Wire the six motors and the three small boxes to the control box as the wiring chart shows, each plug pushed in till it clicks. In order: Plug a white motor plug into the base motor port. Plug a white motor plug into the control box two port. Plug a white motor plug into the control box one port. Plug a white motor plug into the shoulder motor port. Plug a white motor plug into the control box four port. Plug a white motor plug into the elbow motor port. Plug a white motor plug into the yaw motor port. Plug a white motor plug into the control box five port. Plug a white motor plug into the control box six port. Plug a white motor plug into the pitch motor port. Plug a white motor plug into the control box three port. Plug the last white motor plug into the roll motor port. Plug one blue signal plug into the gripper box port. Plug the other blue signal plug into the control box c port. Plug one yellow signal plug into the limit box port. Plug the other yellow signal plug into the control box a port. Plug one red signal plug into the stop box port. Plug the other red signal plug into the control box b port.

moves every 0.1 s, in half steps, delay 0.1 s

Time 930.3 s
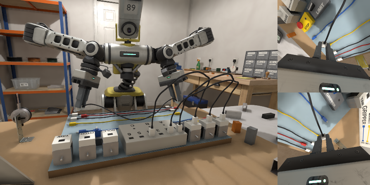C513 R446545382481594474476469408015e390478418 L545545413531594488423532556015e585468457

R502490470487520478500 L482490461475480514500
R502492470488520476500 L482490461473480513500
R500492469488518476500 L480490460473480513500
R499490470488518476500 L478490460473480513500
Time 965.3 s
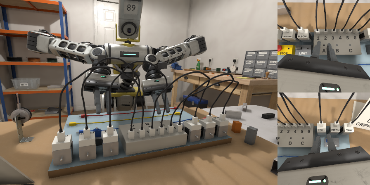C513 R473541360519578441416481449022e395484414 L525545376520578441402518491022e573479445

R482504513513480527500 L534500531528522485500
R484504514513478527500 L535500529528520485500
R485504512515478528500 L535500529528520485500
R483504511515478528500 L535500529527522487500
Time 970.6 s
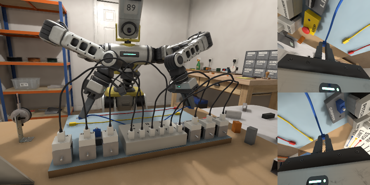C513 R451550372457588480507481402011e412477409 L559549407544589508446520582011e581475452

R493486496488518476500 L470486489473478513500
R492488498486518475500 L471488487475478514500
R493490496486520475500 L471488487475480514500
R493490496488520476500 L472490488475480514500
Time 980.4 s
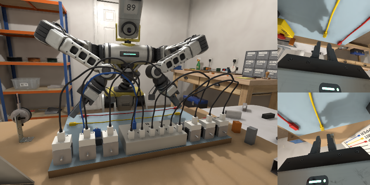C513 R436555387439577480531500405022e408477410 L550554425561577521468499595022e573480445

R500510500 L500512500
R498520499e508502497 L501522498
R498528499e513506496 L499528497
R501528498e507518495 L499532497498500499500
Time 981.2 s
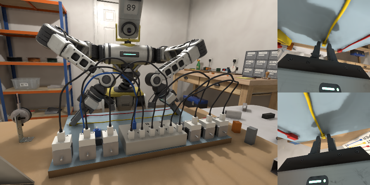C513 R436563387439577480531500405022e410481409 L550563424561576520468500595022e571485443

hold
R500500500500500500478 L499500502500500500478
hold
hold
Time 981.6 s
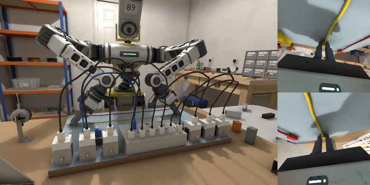C513 R436564387439577480532500405011e410481409 L550563425561576520468500595011e571485443

hold
R502498501 L500498500
R502488501497504496500 L498490499496498503500
R504476502496506491500 L498480499493494505500
R505462503494510486500 L496468498488490505500
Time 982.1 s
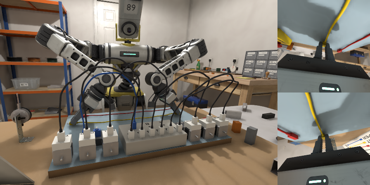C513 R436562387440578480530498405011e410481409 L550562424560577520467502594011e572485443

R508452502491516482500 L495458497485488508500
R515454501489520478500 L496456498481486511500
R525462499486520475500 L500462496478482511500
R530472498487520473500 L505470494478480511500
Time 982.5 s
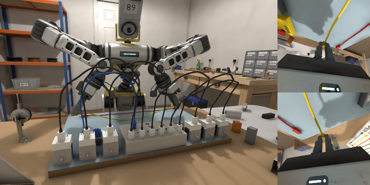C513 R440551387452585480515485402011e402475413 L549552424552584514456513589011e578478449

R533480497487520473500 L508478493478482511500
R534484495486522475500 L509482491477482510500e528482528
R534486495486522475500 L509486491477482510500
R535488493487520473500 L509488491478482513500
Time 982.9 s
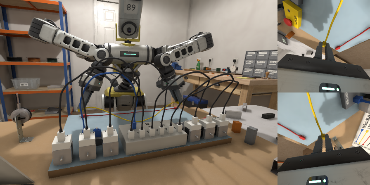C513 R446548386464591478497476403011e399474414 L551548422544589507444522580011e583475453

R535488493487520473500 L510488489478482513500
R534488495487520473500 L510488489476482512500
R536490496487520473500 L510490489477482510500
R537490494487520473500 L512490490478482511500
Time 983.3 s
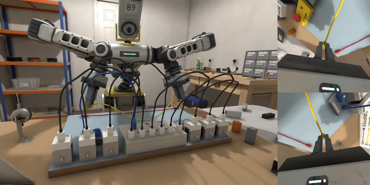C513 R454545385480594473477469408011e397475415 L553546420535593495431529566011e590474460

R535490493486520475500 L512490490476482512500
R533490492486520475500e496498503 L512492490476482512500
R533490492487520473500e496500503 L510492489478482511500
R535490493487520473500e497502501 L510490489478482511500
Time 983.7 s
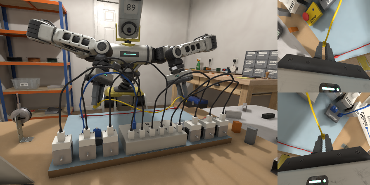C513 R462543384494594466456466417011e396475415 L555544418528594483420533550011e596475468

R536490491487520473500 L512490490476482512500
R538490492487520473500 L513492489476482512500
R538490492487520473500 L512492490477482510500
R539490493486520475500 L512492490477482510500
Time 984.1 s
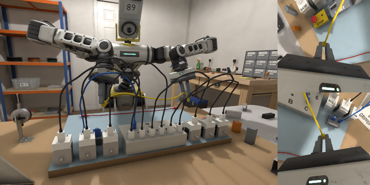C513 R470541382507590457437470428011e396476415 L558542415523593470411533532011e600477475

R541490494486520475500 L513492489478482513500
R544492493487520473500 L513490489478482513500
R547492492487522473500 L511490488476482512500
R553492493487522473500 L511490488477480510500
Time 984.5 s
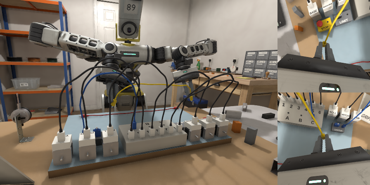C513 R480538381517582445420479444011e400479413 L561540413520587455405528512011e605480483

R559494494486520475500e543510482 L511492488477482510500
R571498494486520475500e560508479 L509492487476482512500
R583502495488520476500 L510492485476482512500e508506520
R593508498490516479500 L508494484478482513500
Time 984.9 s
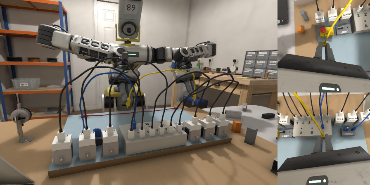C513 R493538380522573435410489457011e409481409 L563538410520581444402521495011e606482486

R596516502490512484500 L505494482478482513500
R592520500493510487500 L500498478477482510500
R583522495494508490500 L493502474477482510500
R565524486496504491500 L479510467479484510500
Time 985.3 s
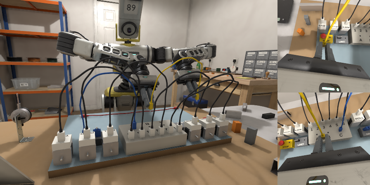C513 R516542379523566428406498467011e434489406 L563537405522571433403508477011e606485486

R548524477498502495500 L472516463482486509500
R528524472 L472516468487490507500
R514520473498500499500 L480512478491494504500
R504510484e509500500 L489506490
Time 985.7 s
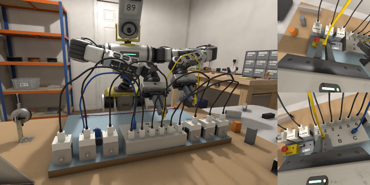C513 R523547375524565428405500468011e440493407 L558540398524565428405501469011e604488478

R500504496 L497502496
hold
hold
hold
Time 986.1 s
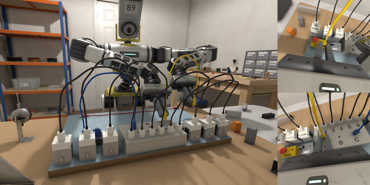C513 R524548373524564427405500468011e441493407 L557541398524564427405500469011e603488476

hold
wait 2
R500504500502500501500
R500510500502502501500
R500512500503502499500
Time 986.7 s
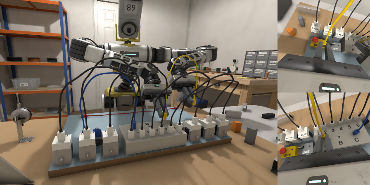C513 R523548373524564427405500468011e441493407 L557541398524564427405500469011e603488476

R500512500
R500512500
R500512500
R500512500
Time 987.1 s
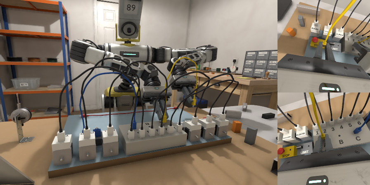C513 R523550373524565428405501469011e441494407 L557541398524564427405500469011e603488476

R500514500502500501500
R500516500
R500520500
R500522500504500502500
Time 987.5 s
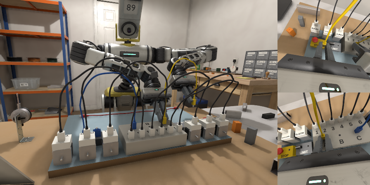C513 R523552373524565428405501469011e441495407 L557541398524564427405500469011e603488476

R500526500
R500530500505498503500
hold
hold
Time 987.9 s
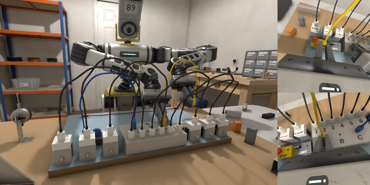C513 R523553373524565427405500469011e442496407 L557541398524564427405500469011e603488476

R500510500504500502500
R498498499502500501510
R498496499502500501507
hold
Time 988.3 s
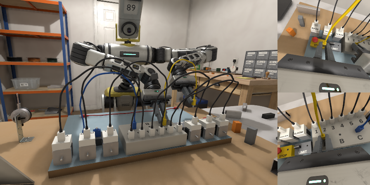C513 R523553373523565427405500469021e442496407 L557541398524564427405500469011e603489476

hold
R501498503
R496492512
R493484523
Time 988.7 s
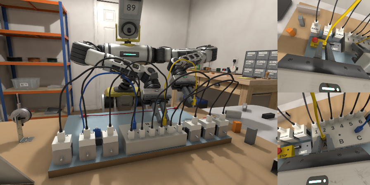C513 R523552373523565428405500469018e441496407 L557541398524564427405500469011e603488476

R484472535
R474462543501498503500 L498500499
R453456534505492512500e457454496 L488504496500498500500
R433456517511486519500 L476508490
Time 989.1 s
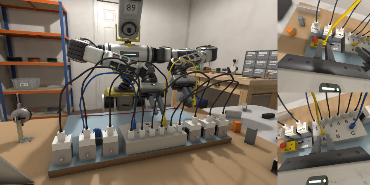C513 R520546380524565428405499468018e438492407 L557541398524564427405500469011e603488476

R422458503513482522500 L460514482e475500453
R420462495512480524500 L446518474e465504441
R421464488512480524500 L438522468e455512434
R423466488514482525500 L437526465501500503500e448512435
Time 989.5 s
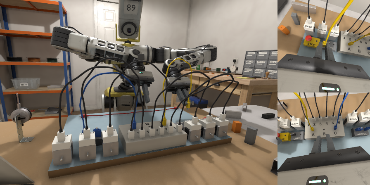C513 R502537382520575438412486454018e418480408 L547544393525564427405500468011e594490462

R431468489513484522500 L455524461e458514449
R439474491511486519500 L478524460e471516469
R454482492508488515500 L496522464e484512483
R470484493504492509500 L505514473
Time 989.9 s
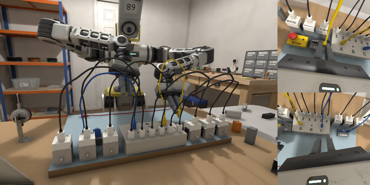C513 R488531380516583446420478444018e408475411 L539549385524565428405500468011e588492455

R484492496502496505500 L506506485
hold
hold
hold
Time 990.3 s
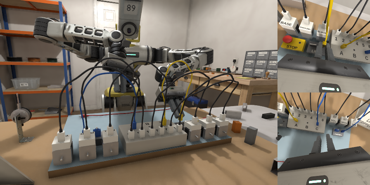C513 R484528379514584448424476440018e405474412 L540551381524565428405499468011e587493454

hold
hold
hold
hold
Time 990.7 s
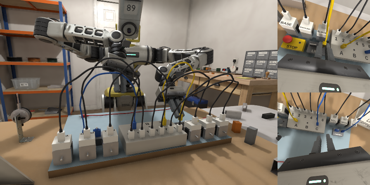C513 R484528379514584448424475440018e405474412 L540551381524565428405499468011e587493454

hold
L500502500
L498506499
L498510499501500498500
L498512499
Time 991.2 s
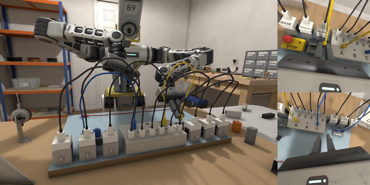C513 R484529379514584448424475440018e405474412 L540552381524565428405499468011e587494454

L500512500
L500512500
L500512500
L500512500
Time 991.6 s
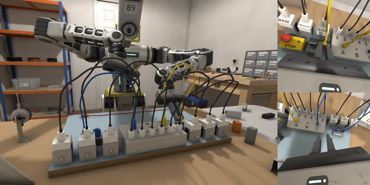C513 R484528379514584448424475440018e405474412 L540554381525565428405500468011e586495453

R500500500 L500514500
L500518500502502501500
L500522500
L500524500504500502500
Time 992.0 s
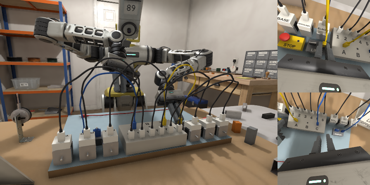C513 R484528379514584448424475440018e405474412 L540555381525564427405500468011e586496454

L500528500506500501500
L500528500
L500524500
hold
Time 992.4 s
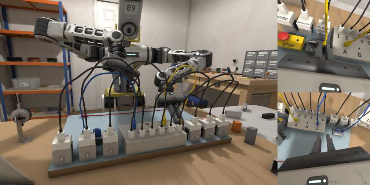C513 R484528379514584448424475440018e405474412 L540557381525564427405500468011e586497453

hold
R501502498500500500504 L500510500504500502500
L500500500500500500510
L499498502500500500507
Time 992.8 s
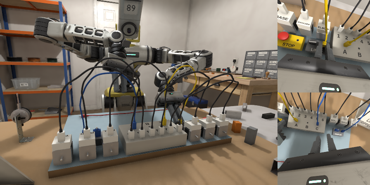C513 R484529379514584448424475440022e405474412 L540557381525564427405500468016e586497453

hold
L500498500
L500496500
R495502502504498502500 L495490513
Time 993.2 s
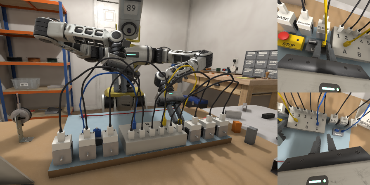C513 R484528379514584448424475440022e405474412 L540556381525564427405500468018e586497453

R490504506504496506500 L492482529501502498500e506486505
R486506511504494509500 L490472546505504496500e510474507
R481510515505490512500 L490470558510508494500e514472512
R475512519508488515500e495500504 L496478561518514491500e518472518
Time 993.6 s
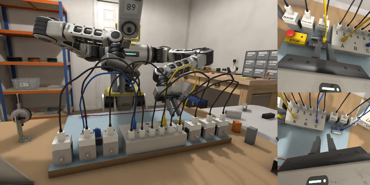C513 R481530381511587452429473435022e404473412 L538551391524566429404504471018e588493455

R472510519509486518500 L503484555524518488500e519468521
R468512522511484519500 L508494549530520486500e517470520
R468510522512484520500 L508494545530522486500e515468519
R470510523511484522500 L508494542527522487500
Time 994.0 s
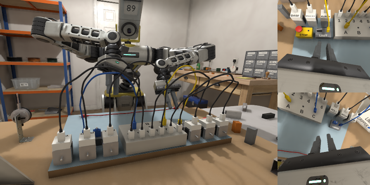C513 R475532386503591459441469426022e401472414 L539548402521577440402517488018e592486460

R470514523510484521500 L510500541527522487504
R468512522511484519500 L511498539528520485500
R467510521511484519500 L509496539528520485500
R469510520510484521500 L510496537530522486500
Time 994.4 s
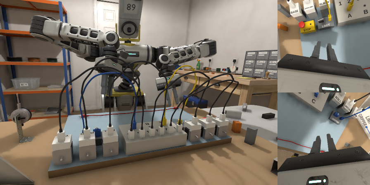C513 R469534390495594465454467418022e400472414 L541548410521585451404527506022e594482462

R471512521511484522500 L513498536529522488500
R471512521511484522500 L513498536527520487500
R468510522510484521500 L510498537528520485500
R468508522511484519500 L510498537528522485500
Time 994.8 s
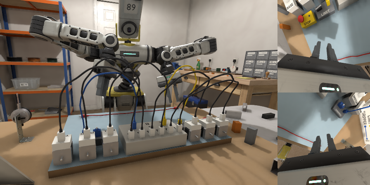C513 R461537395483594472472468410022e400472415 L543547419523592469411533531022e594478464

R469510520511486519500 L513496536527522487500
R469510520510486521500 L513496536527520487500
R469510520510484521500 L513498536528520485500
R470510518511484519500 L513498536528520485500
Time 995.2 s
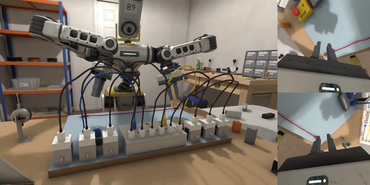C513 R455539399473593476485471405022e399472415 L546546426528594482420533549022e594476465

R469512518512484520500 L513496536528520485500e489482495
R469514520511484522500 L514498534528522485500e488488492
R471512521510484521500 L514498534527522487500e490492493
R472512519510484521500 L513500536527520487500e489494490
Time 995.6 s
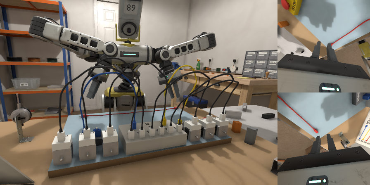C513 R448541403461590479502478402022e399473414 L549546434537593497433529568022e592473463

R471516517511484519500 L513500536528520485500
R472518515511484519500 L512502533528522485500
R475520514510484521500 L513504531527522487500
R480526512510484521500 L513512527527520487500
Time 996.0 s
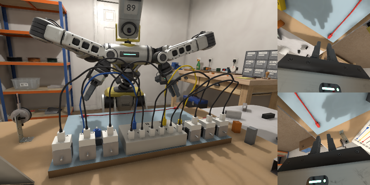C513 R442545407451585480517487402022e401474414 L551546442547588509448519583022e590473461

R487532507511486519500e530510486 L510520521528520485500
R494534504510488516500 L507530513525520486500
R497532501507490513500 L504536505522518489500
R497524501504492509500 L502530501517512493500
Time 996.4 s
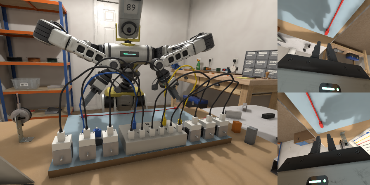C513 R439553408441578480529498404022e408477410 L553552446558579518464505593022e584477453

R498516499504494506500 L500520500512508495500
R500508500 L502510501
L500504500501502498500
R500500500500500500500
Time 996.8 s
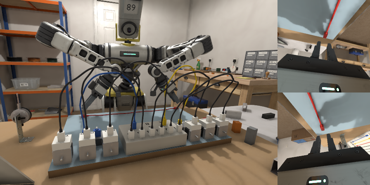C513 R439555408439577480531500405022e409479410 L554555446561576520468500595022e582479451

hold
R500502500
R500510500 L500510500499500502500
R500520500 L500520500
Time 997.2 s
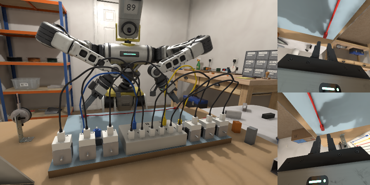C513 R439556408439577480531500405022e410479409 L553556446561577520468501595022e581479451

R501528498 L500528500
R501530498 L498528499502502501500
R500528500 L500526500
R500522500 L500522500
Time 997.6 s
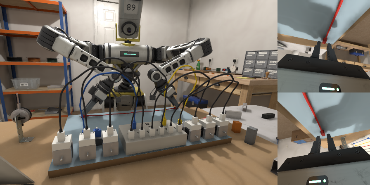C513 R439561408439577480531500405022e411482409 L553561446561577520469500595022e581482450

R500512500 L500514500
R500504500
hold
R500500500499500502478 L500500500500500500478
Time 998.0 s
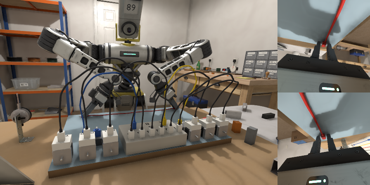C513 R439563408439577480531500405022e412484408 L553563446561577520469500595022e580484449

hold
hold
hold
R502498501501500498500 L500498500499498502500
R502488501498502495500 L498488499495496502500
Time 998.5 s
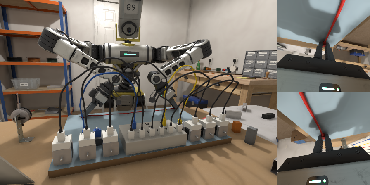C513 R439563408438576480531500405011e412484408 L553563446561577520469500595011e580484449

R504476502496506491500 L496476500491494504500
R505460503493512487500 L496460500487488507500
R509450500491516482500 L495450497482484509500
R516454495490518477500 L498454490478482511500
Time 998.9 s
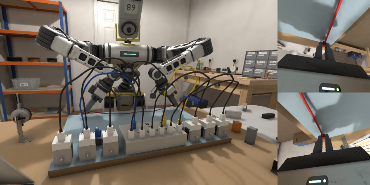C513 R440557408444580480525494403011e406479410 L553557446556581518462506592011e585479454

R523464490486520475500 L502464483476480512500
R528474485486522475500 L506474479473478513500
R531480480487522473500 L507480477473480513500
R533484479487520473500 L508484475475480514500
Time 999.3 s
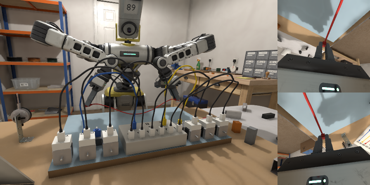C513 R445550407455587480510483402011e402477412 L553550442547588510449517584011e590476460

R532484481486520475500 L507486474475480514500
R533486479486520475500 L508488475473480513500
R533488479485520472500e492492507 L509488473473480513500
R532490478485522472500e490496506 L509488473473478513500e520498535
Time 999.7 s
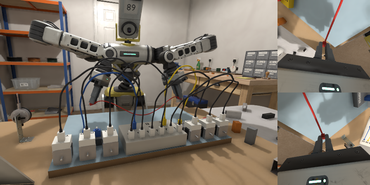C513 R453546401472593476487472405011e398476414 L555546436536593497433528569011e598475470

R532490478487522473500 L509488473475478514500
R532490478487520473500 L509490473475480514500
R533490479487520473500 L510490471473480513500
R533490479487520473500 L511490474473480513500
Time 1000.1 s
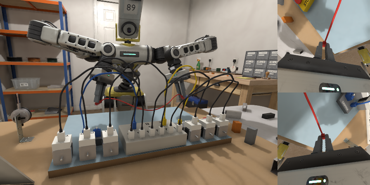C513 R459544397485594471468467411011e397476415 L557544431529595486422532553011e601476476

R532490476486520475500 L511492474475480514500
R532490476486520475500 L509492473475478514500
R532490476487522473500 L510490471473478513500
R532490476485522472500 L512488472473480513500
